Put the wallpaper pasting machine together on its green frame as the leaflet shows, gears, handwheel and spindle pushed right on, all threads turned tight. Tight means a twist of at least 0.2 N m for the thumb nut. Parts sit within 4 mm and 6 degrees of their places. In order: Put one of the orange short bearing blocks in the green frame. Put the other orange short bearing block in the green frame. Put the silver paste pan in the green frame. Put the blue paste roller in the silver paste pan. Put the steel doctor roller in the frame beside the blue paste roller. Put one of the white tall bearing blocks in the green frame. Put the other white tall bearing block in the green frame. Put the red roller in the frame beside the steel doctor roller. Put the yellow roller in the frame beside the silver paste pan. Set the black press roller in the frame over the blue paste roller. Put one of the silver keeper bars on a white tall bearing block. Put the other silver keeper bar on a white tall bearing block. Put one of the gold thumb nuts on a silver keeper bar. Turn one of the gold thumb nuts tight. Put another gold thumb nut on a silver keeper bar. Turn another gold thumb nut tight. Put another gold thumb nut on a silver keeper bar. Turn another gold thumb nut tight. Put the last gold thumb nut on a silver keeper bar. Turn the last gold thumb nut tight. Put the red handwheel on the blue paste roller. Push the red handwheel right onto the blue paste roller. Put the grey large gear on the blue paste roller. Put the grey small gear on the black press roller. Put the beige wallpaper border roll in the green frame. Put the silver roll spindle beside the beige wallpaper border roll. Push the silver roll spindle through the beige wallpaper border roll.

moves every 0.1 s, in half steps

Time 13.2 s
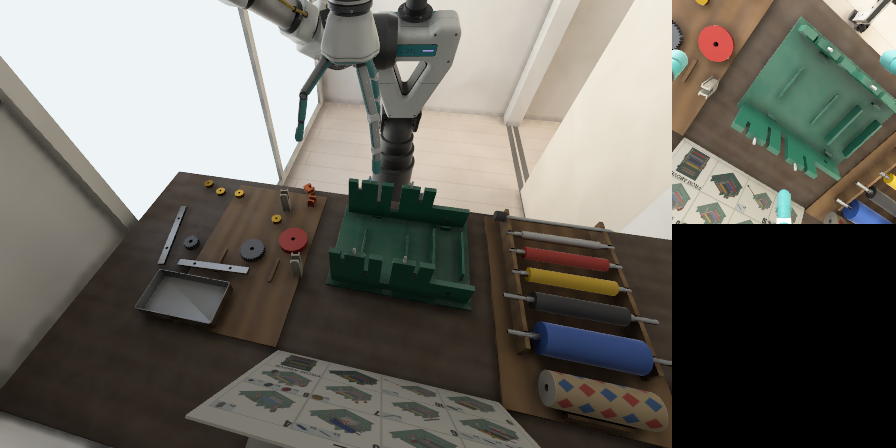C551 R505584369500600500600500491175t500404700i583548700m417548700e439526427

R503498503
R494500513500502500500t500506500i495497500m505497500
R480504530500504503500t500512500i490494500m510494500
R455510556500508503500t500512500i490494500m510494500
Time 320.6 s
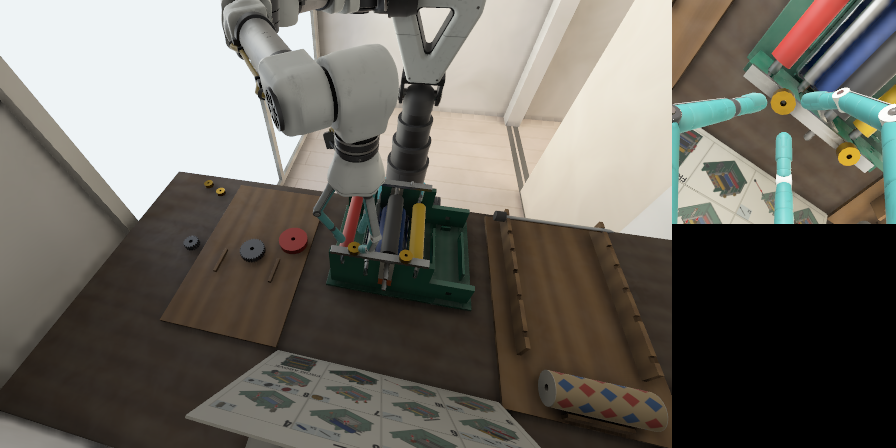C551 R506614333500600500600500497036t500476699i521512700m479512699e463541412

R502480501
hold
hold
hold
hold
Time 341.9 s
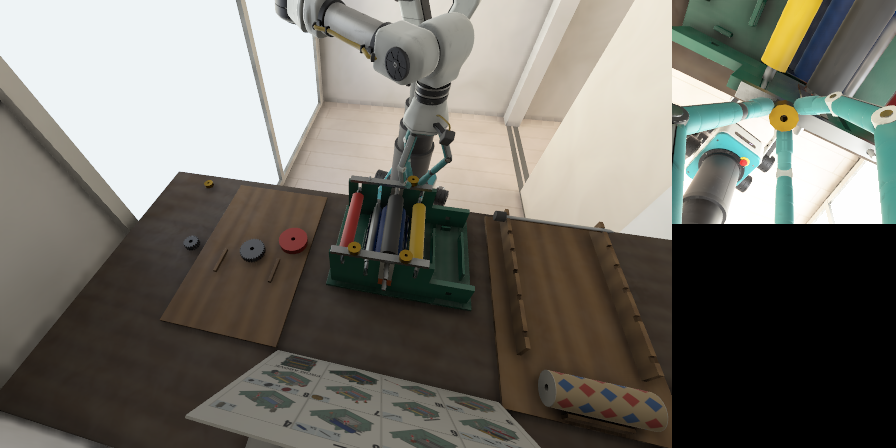C551 R541622380500600500407500536021t500483698i514509699m486509699e481545445

R503498500500644500500t500508498i488493496m513490495
R503498500499644502500t500509497i486493495m514490494
R503498500499644502500t500511497i484492494m516488494
R503498500500644500500t500513496i482491493m518487492
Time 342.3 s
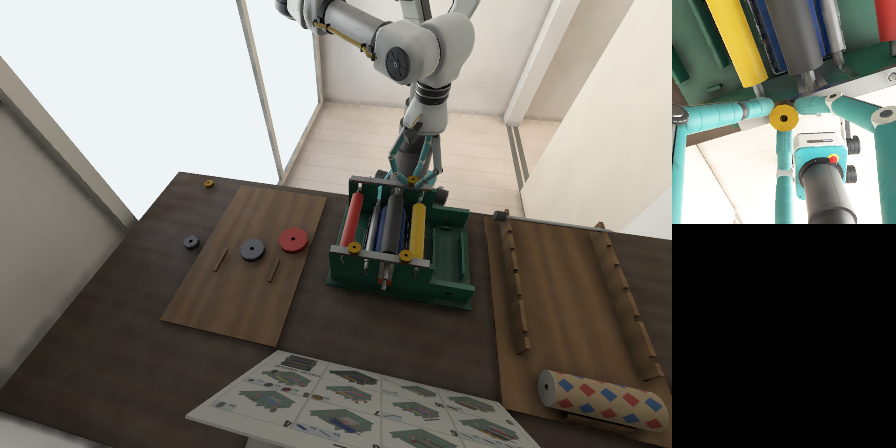C551 R541622380500600500461500592021t500483698i514509699m486509699e481544445

R503498500500644500500i481490493m519487492
R502498501500644500500
R503498500500644500500
R503498500500644500500
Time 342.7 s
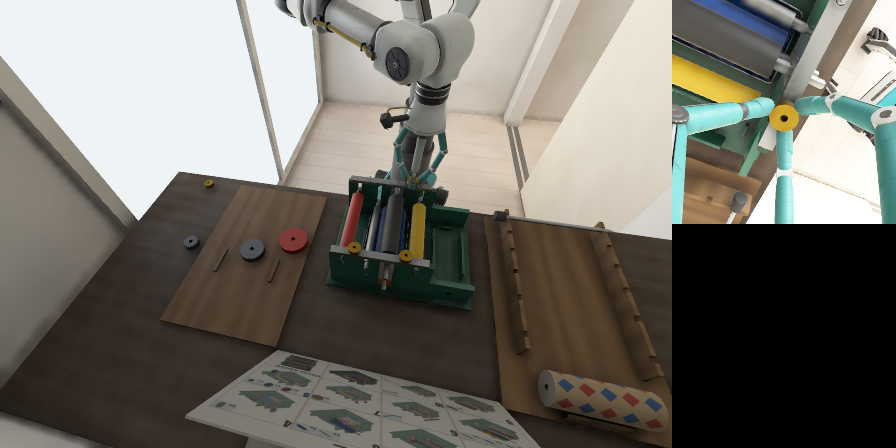C551 R541622380500600500539500592020t500484698i514509699m486509699e482543445

R503498500500644500500t500510497i484492494m516488494
R503498500500644500500t500512496i482490492m517487492
R503498500502644501500t500513496i481490492m518487492e504484501
R503498500500644500500
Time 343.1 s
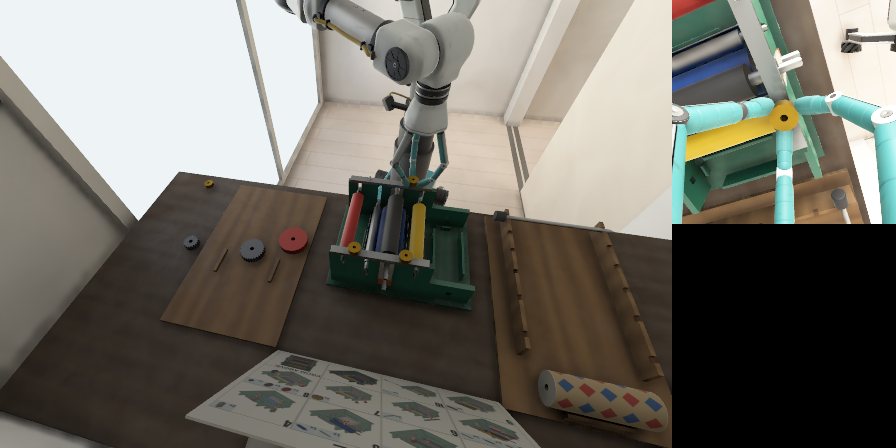C551 R542622380500600500589500545020t500484698i514508699m486508699e482541445

R503498500500644500500
R502496501500644500500
R502498501500636500500
R502498501500600500500
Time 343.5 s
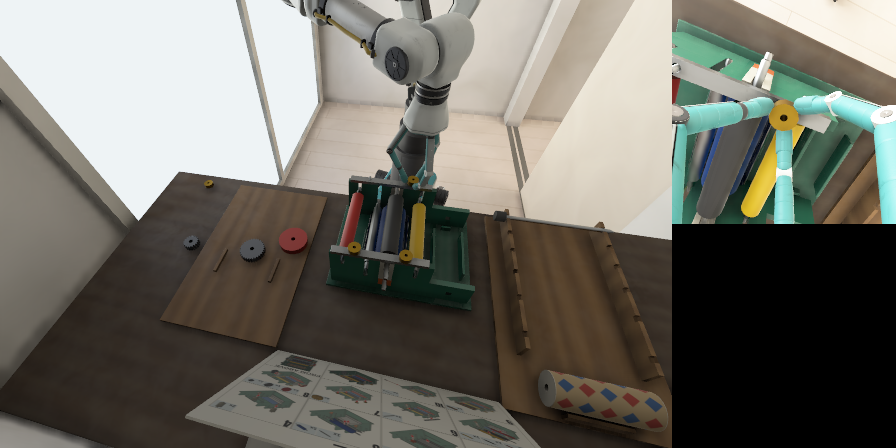C551 R542622380500600500594500467020t500483698i514508699m486508699e482538446

Rt500511497i484493494m515489494
Rt500508497i487494495m512491495
hold
hold
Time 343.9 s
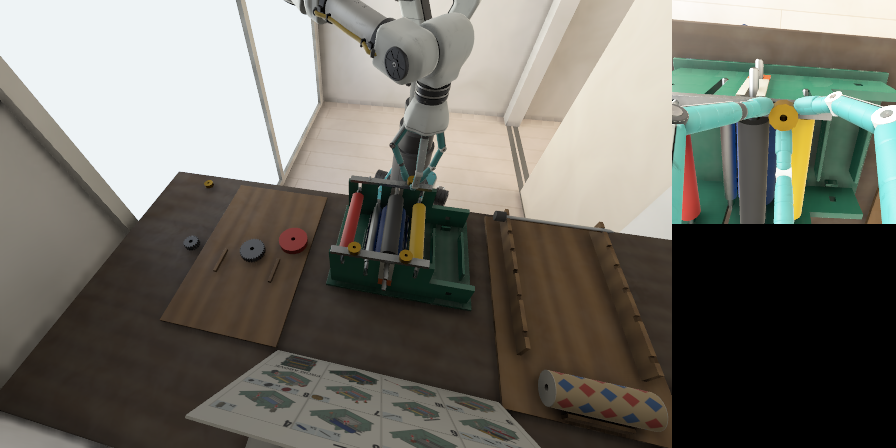C551 R542622380500600500578499437021t500483698i514508699m486508699e482538446

hold
R502496501502498501500t500504499i494497498m506495498
R502496501502492501500t500500501i499500500m500500501
R502496501502474501500t500499500i501500500m499500500
R502498501500450500500t500498500i501500500m499501500
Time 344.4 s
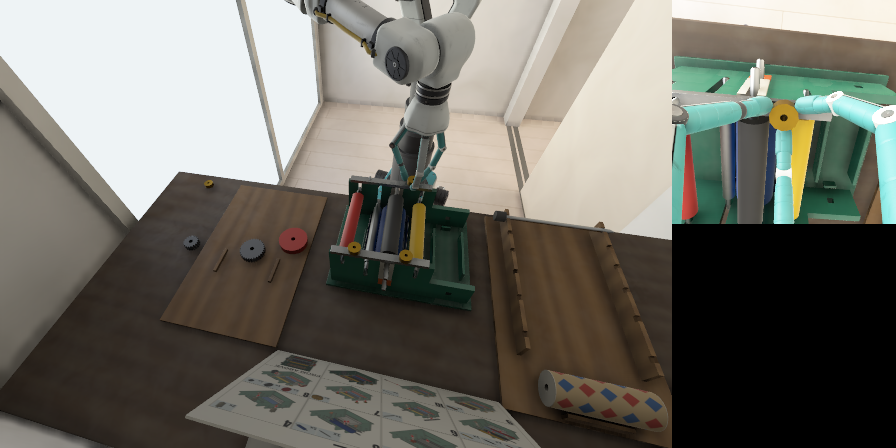C551 R541622380500600500581500441024t500482699i515510699m485509700e483538446

R504498501500414500500t500498499i502500499m499501499
R504498501500382500500t500497500i502501500m498501500
R504498501500360500500t500499500i502501500m498501500
R502500501500350500500t500499500i502501500m497502500
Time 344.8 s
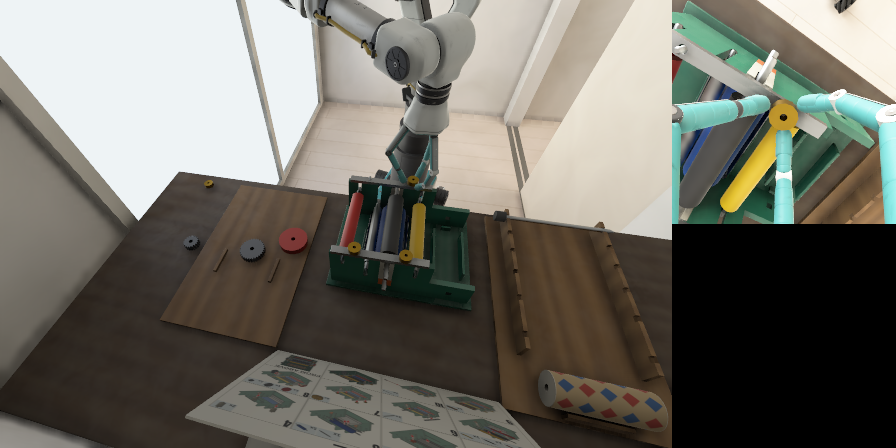C551 R542622380500600500599500483028t500479698i517510699m483510699e482540445

R502498501500348500500t500498501m497502500
R502498501500346500500i502501501
R504498501500346500500t500498501
R504498501500346500500
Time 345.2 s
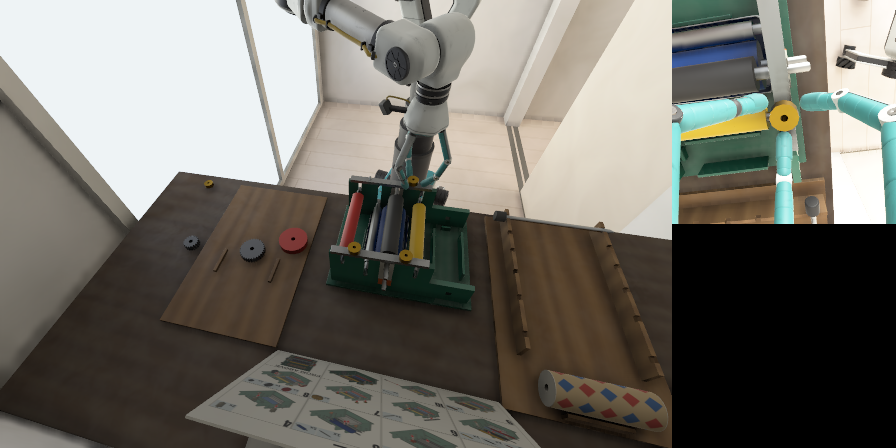C551 R541622380500600501570500571034t500477699i520512700m480512699e482542445

R504498501500346500500
R503498500498346499500
R502498501498346499500
R502500501500346500500
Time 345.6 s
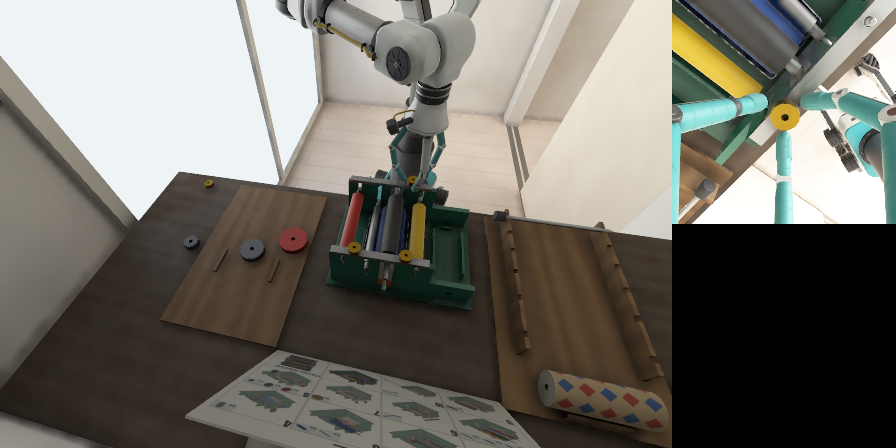C551 R542622380500600500503500600035t500477700i520512700m480512699e481544445

R502500501500346500500e501504498
R504498501499346502500
R504498501500346500500
R503496503500346500500
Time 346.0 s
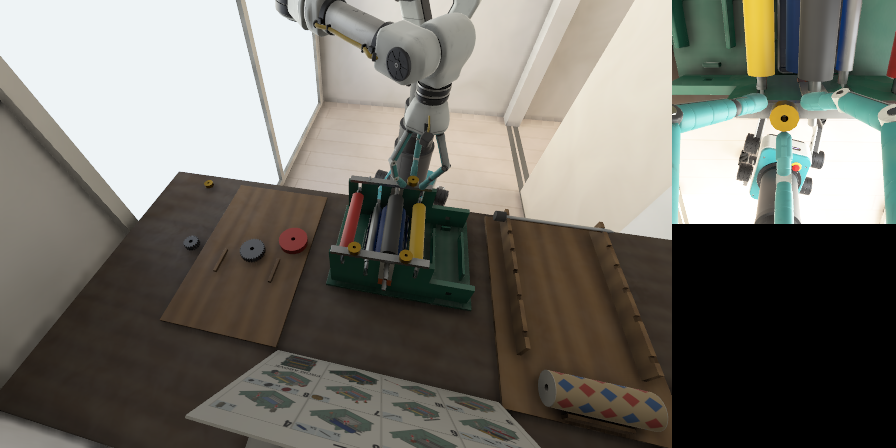C551 R542622380500600500419500559035t500477700i520512700m480512699e481545445

R502498501500346500500
R503498500500346500500
R502498501500346500500
R502498501500346500500
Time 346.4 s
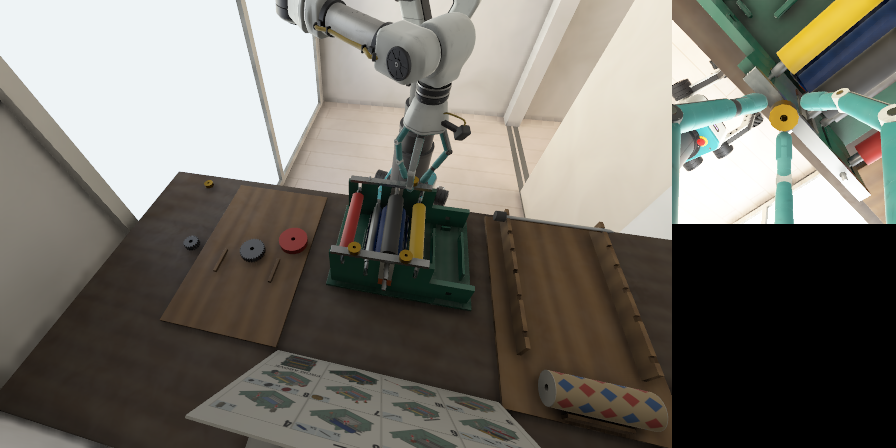C551 R541622380500600500403500477035t500477700i520512700m480512699e481546445

R502498501500346500500
R503498503500346500500
R504498501500346500500
R504498501500346500500
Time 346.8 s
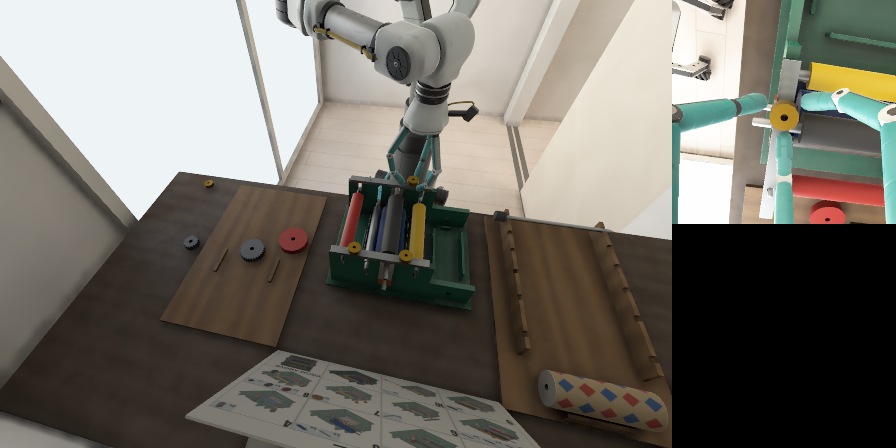C551 R541622380500600500454500411035t500477700i520512700m480512699e481548445

R503498500500346500500
R503498500500354500500
R502500501500394500500
hold
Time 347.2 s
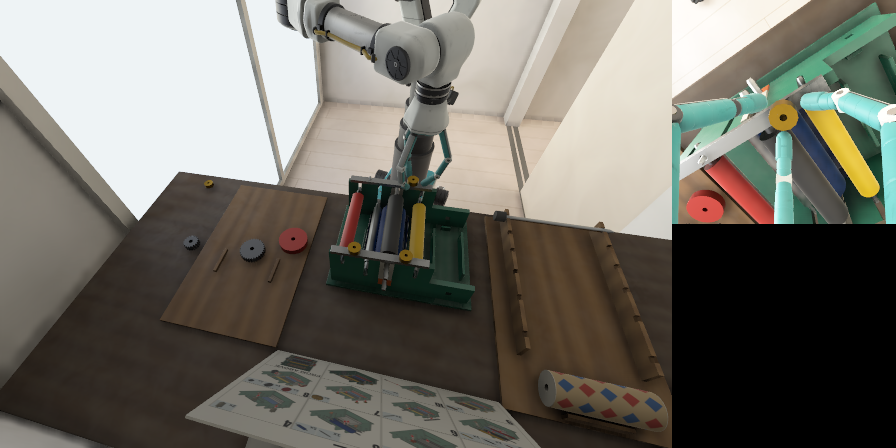C551 R542622380500600500531500405035t500477700i520512700m480512699e481549445

hold
R504498501
hold
hold
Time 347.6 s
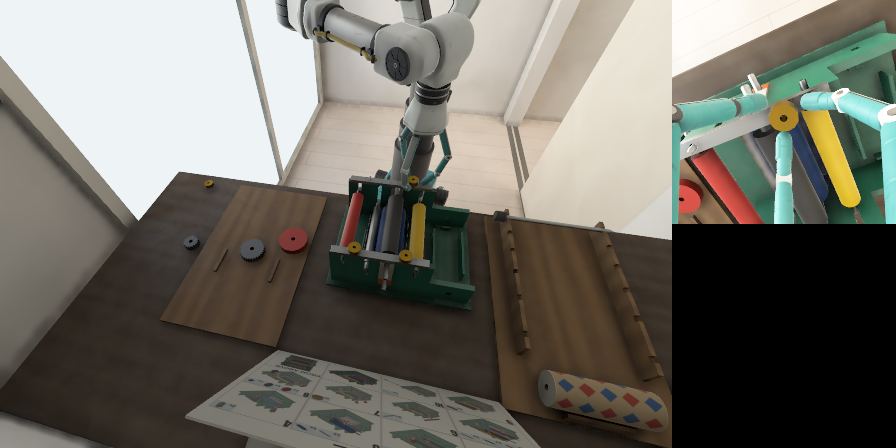C551 R542622380500600500540500408035t500477700i520512700m480512699e481549445

Rt500505500i495497500m504498500
R502498501502506501500
R502498501500524500500t500505500i495497500m504498500
R502498501500546500500t500504500i497498500m504498500
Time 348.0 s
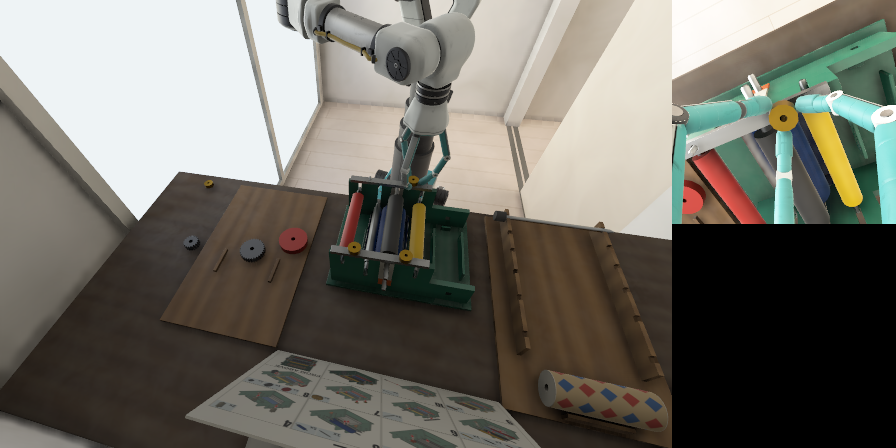C551 R542622380500600500537500407025t500481700i516509700m484510699e481549445

R502498501499580502500t500505499i494497498m505497499
R503498500499610502500t500511496i486493494m512492495
R503498500500630500500t500516494i478489491m519487492e504488498
R503498500500640500500i478489491
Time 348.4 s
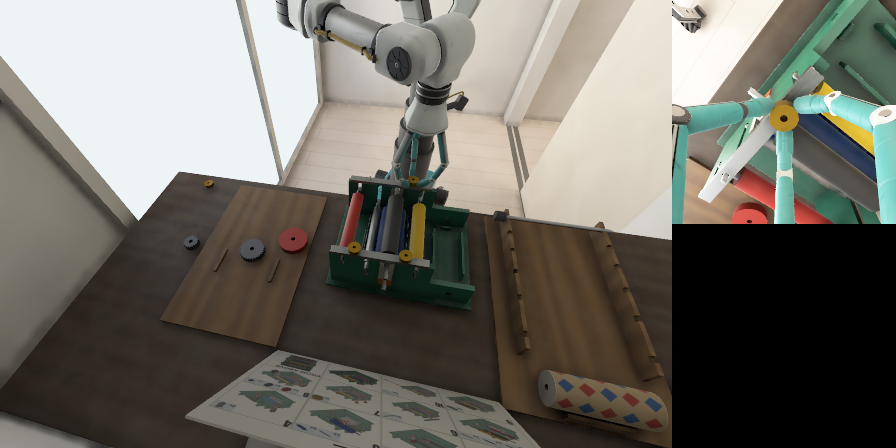C551 R542623380500600500485500401021t500484699i514508699m486509699e481548445

R503496500500642500500
R503498500500644500500
R502498501500644500500i480489492
R502498501500644500500
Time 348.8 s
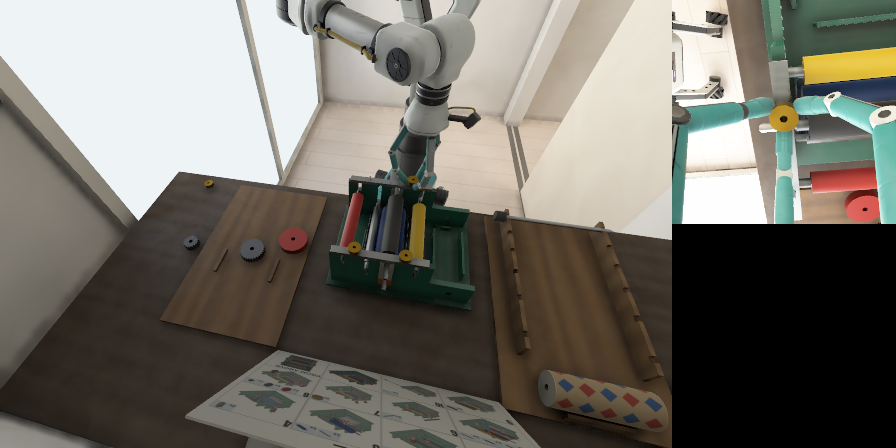C551 R542623380500600500419500442020t500484699i514508699m486509699e481547445

R502496501499644502500
R503498503499644502500
R503498503500644500500
R503498503500642500500
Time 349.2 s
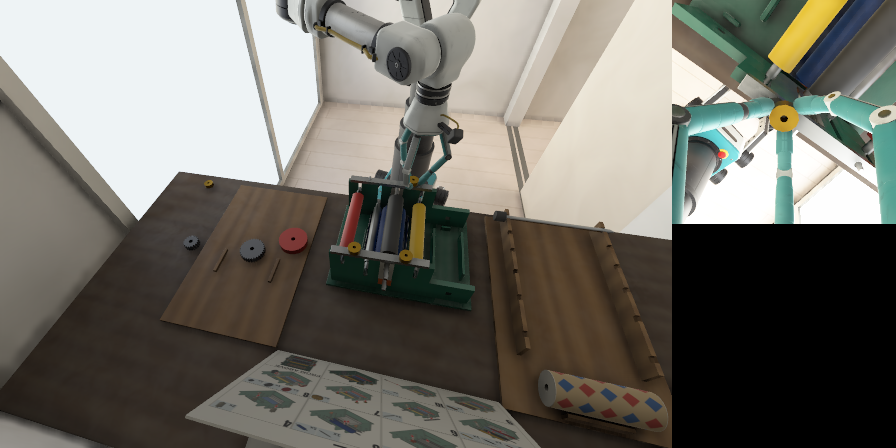C551 R541623380500600500400500508020t500484699i514508699m486509699e481546445

R502498501500642500500
R504496501500642500500
R504496501500644500500
R504496501500644500500
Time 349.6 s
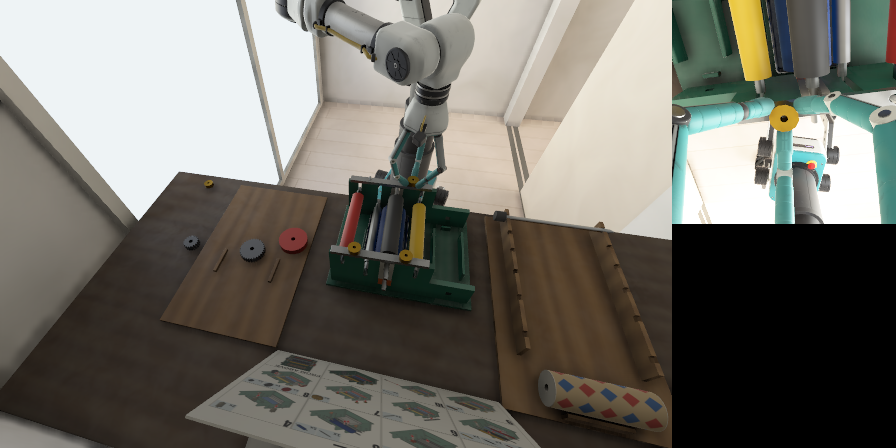C551 R541623380500600500444500583020t500484699i514508699m486509699e481545445

R503498503500644500500
R504498501500644500500e503486500
R504498501500644500500
R504496501502644501500
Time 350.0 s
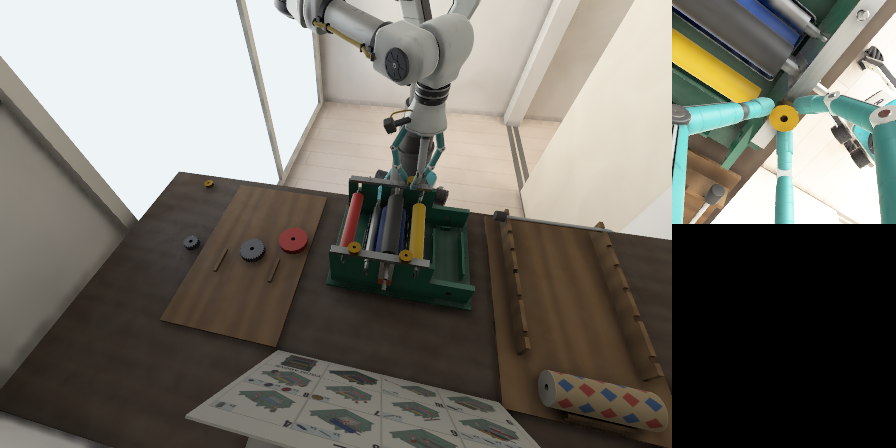C551 R541623380500600500521500598020t500484699i514508699m486509699e481543445

R504496501500644500500
R503498500500644500500
R503498500500642500500i479490492m518488492
R503498500500642500500
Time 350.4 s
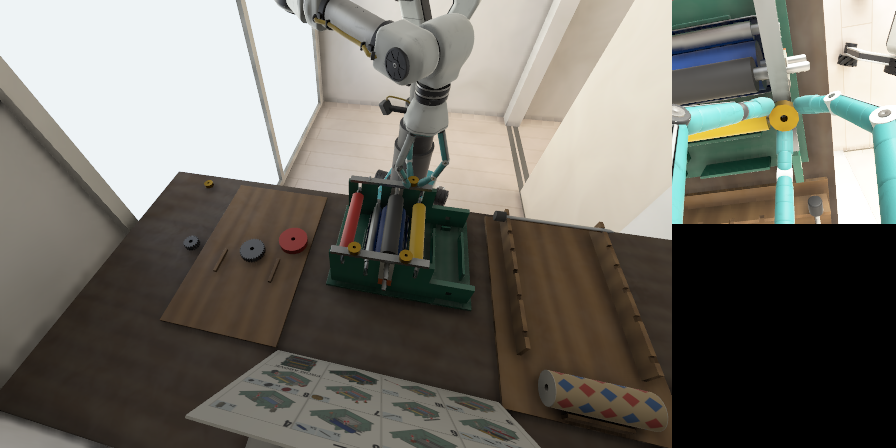C551 R541623380500600500585500553020t500484699i514508699m486509699e482541446

R503498500500644500500
R503498500500644500500
R503496500500644500500
R503496500500636500500
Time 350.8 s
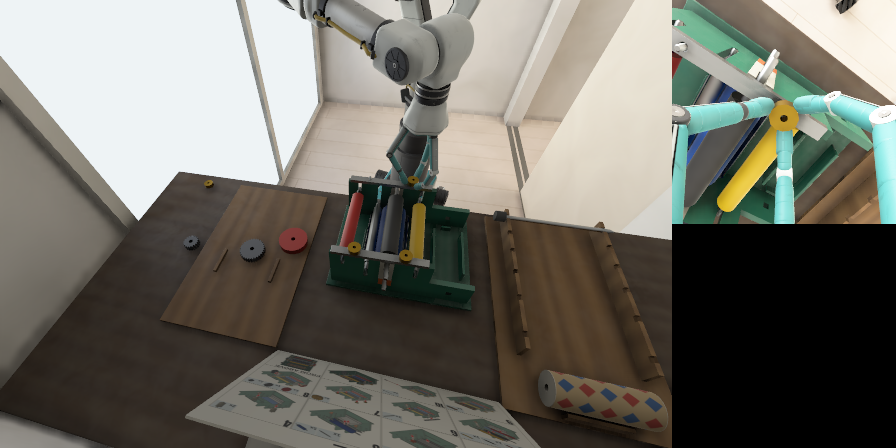C551 R541623380500600500599500486020t500484699i514508699m486509699e482539446

R503496500500600500500
hold
hold
hold
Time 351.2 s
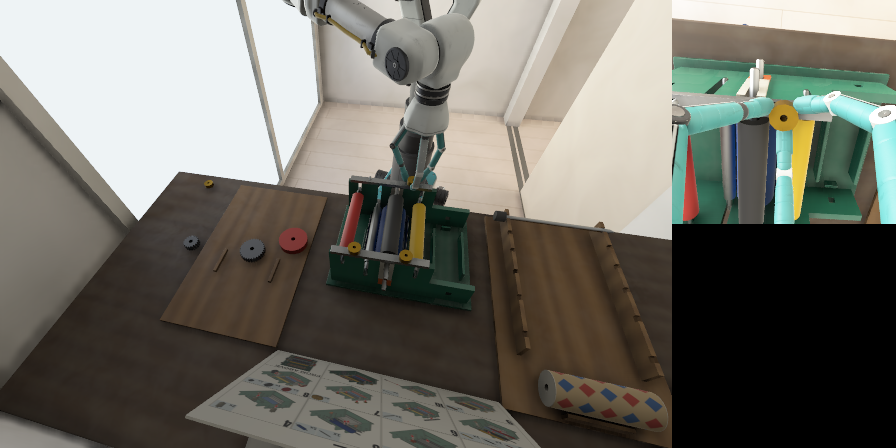C551 R542623380500600500578500438020t500484699i514508699m486508699e482538446

hold
hold
R503498500502498501500t500508498i489495497m509494497
R503496500502492501500t500501500i500500501m500500501
R504498501500474500500t500499500i501500500m499500500
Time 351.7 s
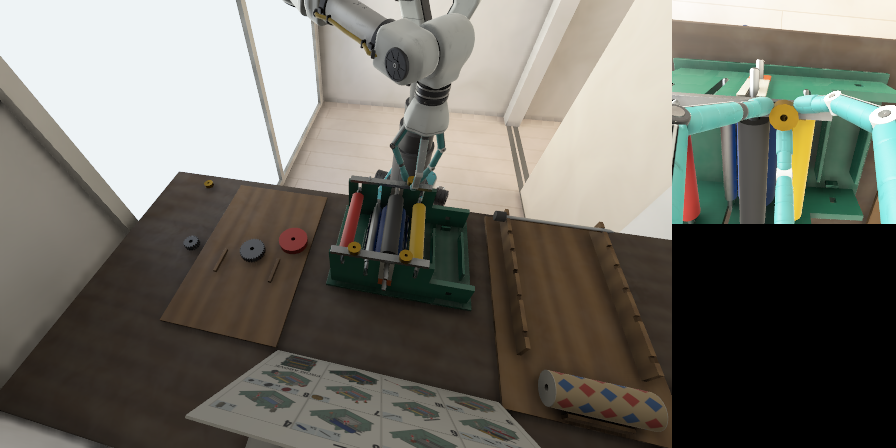C551 R541623380500600500579500438022t500483699i515508700m485509699e483538445

R503498503500450500500t500499499i501501499m499501499
R502498501500414500500t500498499i501501499m499501499
R502498501500382500500t500498500i502501500m498502500
R502498501499360502500t500496500i504502500m496502500
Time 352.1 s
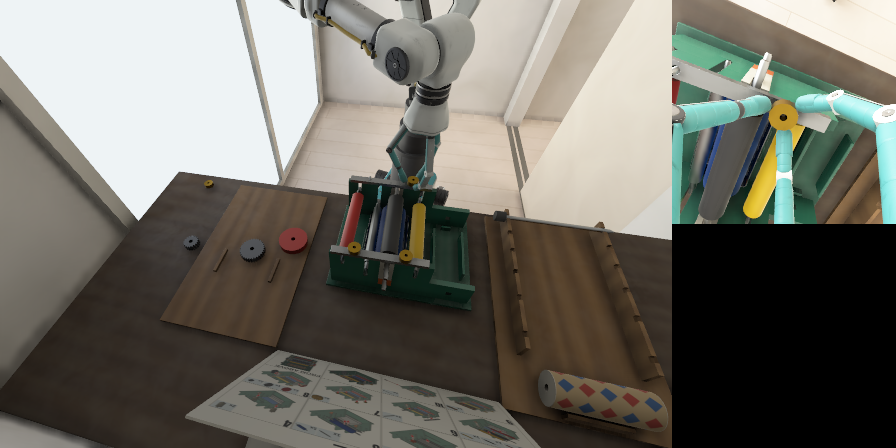C551 R542622380500600500596500474027t500480699i517509699m484510699e482540445

R502498501499350502500i504502500
R503498503500346500500t500498500i503502500m497501500
R503500503500346500500t500499501m499501501
R504500501500346500500
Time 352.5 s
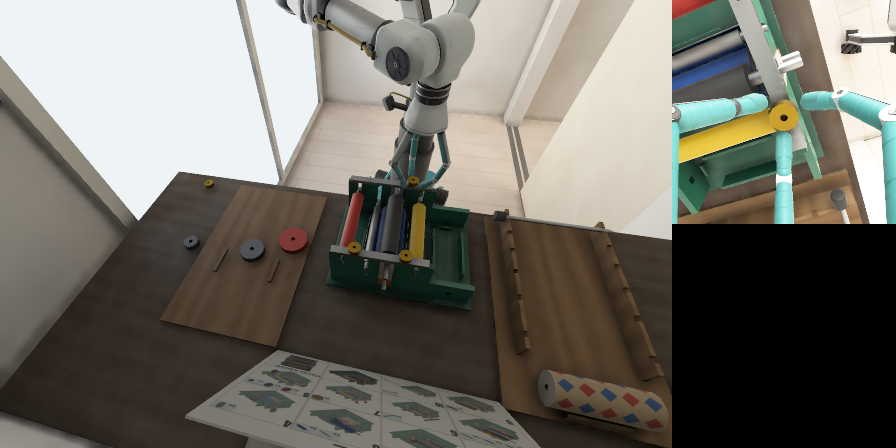C551 R542622380500600500584500555035t500477699i521511699m480512699e482542445

R502498501500346500500
R503498500499346502500
R503498500500346500500
R504498501500346500500e501506498
